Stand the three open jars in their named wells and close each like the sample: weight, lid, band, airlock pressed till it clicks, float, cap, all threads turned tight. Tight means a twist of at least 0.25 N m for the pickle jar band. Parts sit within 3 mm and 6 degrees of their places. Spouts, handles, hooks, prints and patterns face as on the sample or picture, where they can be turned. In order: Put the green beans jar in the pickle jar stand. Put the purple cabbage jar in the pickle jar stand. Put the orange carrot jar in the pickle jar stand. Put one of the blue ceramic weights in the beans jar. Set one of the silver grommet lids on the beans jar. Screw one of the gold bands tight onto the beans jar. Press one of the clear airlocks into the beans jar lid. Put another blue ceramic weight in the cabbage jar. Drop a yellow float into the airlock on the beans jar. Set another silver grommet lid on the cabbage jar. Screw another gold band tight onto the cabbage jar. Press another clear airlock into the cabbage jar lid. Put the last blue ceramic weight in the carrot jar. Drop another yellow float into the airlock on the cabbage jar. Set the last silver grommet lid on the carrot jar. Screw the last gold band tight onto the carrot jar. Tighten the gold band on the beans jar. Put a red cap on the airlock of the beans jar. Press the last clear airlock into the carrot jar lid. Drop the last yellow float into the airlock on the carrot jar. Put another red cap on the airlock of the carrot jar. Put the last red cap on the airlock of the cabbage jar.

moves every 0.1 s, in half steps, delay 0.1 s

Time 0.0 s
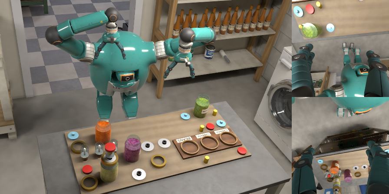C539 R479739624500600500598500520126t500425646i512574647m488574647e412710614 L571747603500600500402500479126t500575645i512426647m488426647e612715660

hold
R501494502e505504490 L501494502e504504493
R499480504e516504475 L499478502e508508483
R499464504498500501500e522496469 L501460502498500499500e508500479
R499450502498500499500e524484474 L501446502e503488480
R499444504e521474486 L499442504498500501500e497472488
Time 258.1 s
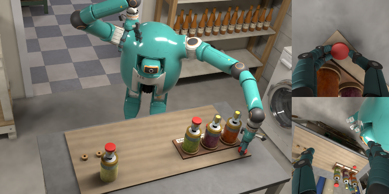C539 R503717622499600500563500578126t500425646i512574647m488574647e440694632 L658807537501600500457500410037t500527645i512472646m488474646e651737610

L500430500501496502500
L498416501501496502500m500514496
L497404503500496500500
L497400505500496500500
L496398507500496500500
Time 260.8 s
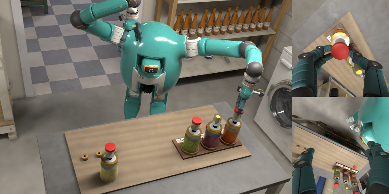C539 R503717622499600500563501578126t500425646i512574647m488574647e440694632 L643756554499600499469499405037t500528645i512472647m488474646e659713626

L500508500
L500508500
L500508500
L500512500t500480493i500517495m500516495
L500514500t500477492i500519494m500518494
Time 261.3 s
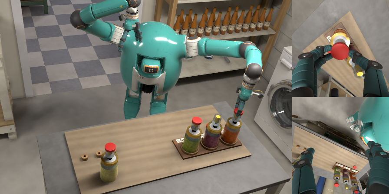C539 R503717622499600500563501578126t500425646i512574647m488574647e440694632 L643758555499600499469499405037t500528645i512472646m488474646e660714627

L501516498t500475491i500521494m500520494
L501516498m500519494
L500518500
L500516500
L502514499
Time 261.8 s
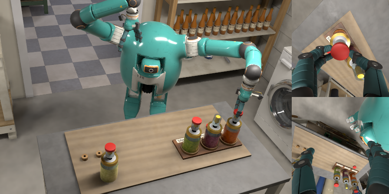C539 R503717622500600500563500578126t500425646i512574647m488574647e440694632 L643760555499600499469499405036t500527645i512473646m488476646e660715627

hold
hold
L500506500t500487497i500510498m500509498
L500498500t500499500i500501500m500500501
L500490500t500501500i500499500m500499500
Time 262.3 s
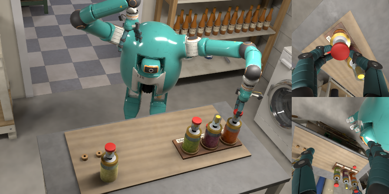C539 R503717622499600500563500578126t500425646i512574647m488574647e440694632 L643760555499600500469499405037t500528645i512473646m488475646e660715627

L500480500t500502500i500498500m500498500
L497462503500500500500t500503500i500497500m500497500
L492452509t500507500i500492500m500491500
L477464528t500510500i500490500m500488500
L461488547
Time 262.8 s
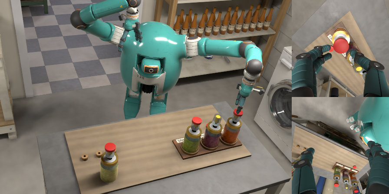C539 R503717622499600500563501578126t500425646i512574647m488574647e440694632 L642752556499600500469499405049t500534646i512467646m488469646e659713626

L455528555m500494500
L457564552
L461588547502498499500
L467596539
L472598533e513512517
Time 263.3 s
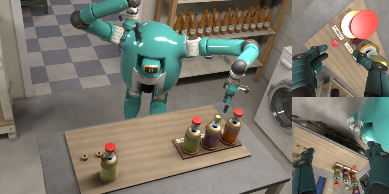C539 R503717622499600500563500578126t500425646i512574647m488574647e440694632 L631765569500600500469500405062t500540646i512461646m488461646e665715635

L475600530
L480602525
L483604520
L485590515
L491574511500500500500
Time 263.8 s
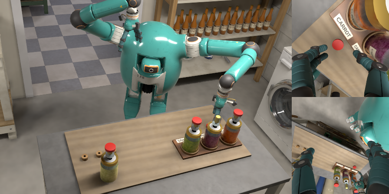C539 R503717622499600500563500578126t500425646i512574647m488574647e440694632 L624794577500600500469500405062t500540646i512461646m488461646e667720636

L494554508
L497536505
L499518502
hold
hold
